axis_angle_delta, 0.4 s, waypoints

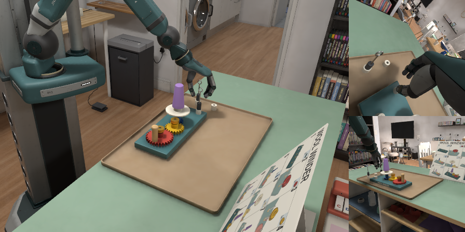R 414 421 100, 7 -1 -100, 63 78 3, 30, tips 15 24 124, 22 68 125, 4 69 125. Camera 1184 -315 640, -67 54 -52, 61 79 4

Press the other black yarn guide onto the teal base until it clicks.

position: -7.0 5.9 4.1; rotation: 0.12 0.66 0.74 5.7; gripper: 3.0; thumb: 0.0 0.0 0.0; index: 0.0 0.0 0.0; middle: 0.0 0.0 0.0
